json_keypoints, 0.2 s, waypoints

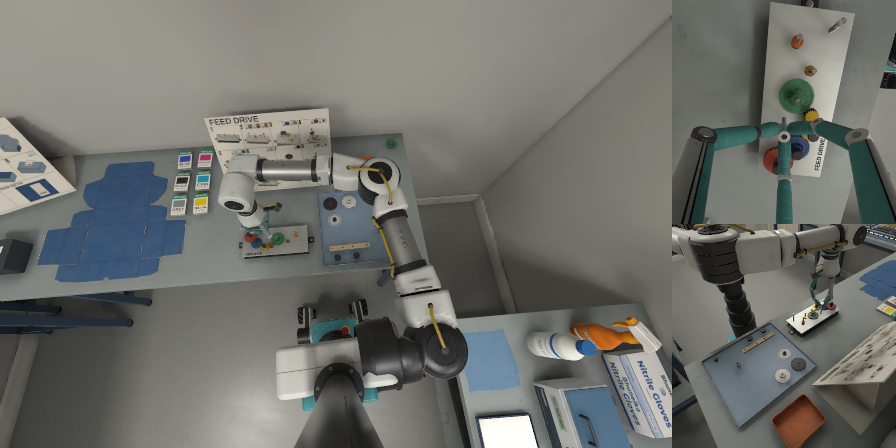R 455 201 888, 0 0 -100, -90 43 0, 9, tips 0 -11 199, 9 6 199, -10 6 199. Base. Camera 108 -9 1790, 36 -4 -93, -12 -99 0
{"arm": {"points": [454.7, 201.4, 1008.0, 467.9, 195.0, 888.0, 441.6, 207.6, 888.0], "thumb": [0.0, -10.7, 199.1], "index": [9.2, 5.6, 199.5], "middle": [-9.8, 6.1, 199.1]}, "base": [0.0, 0.0, 0.000]}

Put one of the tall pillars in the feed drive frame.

{"arm": {"points": [454.8, 201.6, 1000.7, 463.9, 197.2, 880.7, 445.9, 205.9, 880.7], "thumb": [0.0, -3.6, 197.0], "index": [-1.3, -1.2, 195.5], "middle": [0.6, 0.2, 194.8]}, "base": [0.0, 0.1, 0.000]}
